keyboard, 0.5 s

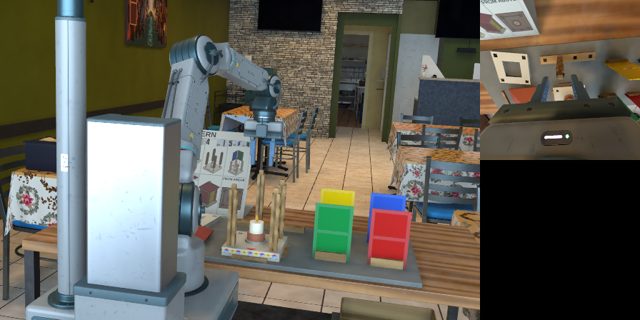R 80 288 1620, 0 100 0, 98 0 -21, 44. Base. Camera 504, 1 17 98, 100 -5 0

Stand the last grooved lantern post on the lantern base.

> d1 f22 q1
